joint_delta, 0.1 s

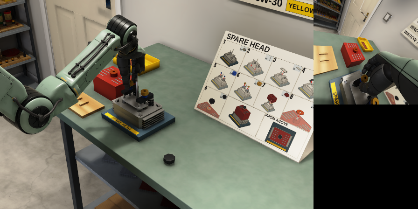R joints 5 27 88 18 -83 -29, 723 19 142, 0 -1 -100, 89 45 0, 29, tips 20 32 148, 31 80 150, 8 80 150, -14 48 77. Torso joints 752. Base. Camera -168 -759 785, 68 51 -53, 59 -80 0

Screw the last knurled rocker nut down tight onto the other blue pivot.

R529547419606450309493t500504500i500495500m500495500r500500503 B500500500
